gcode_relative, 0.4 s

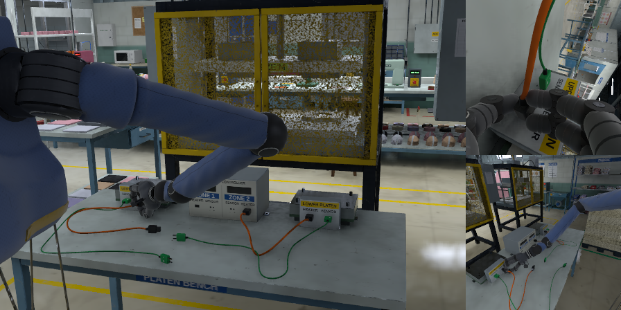R 822 10 67, 57 75 -34, 7 37 93, 9, tips 0 -42 174, 15 -11 158, -15 -10 156. Base. Camera -834 -930 700, 92 30 -24, 31 -95 -3

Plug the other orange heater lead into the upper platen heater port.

G91 G1 X3.1 Y0.0 Z-0.3 A0.0 B0.0 C0.0 S0.0
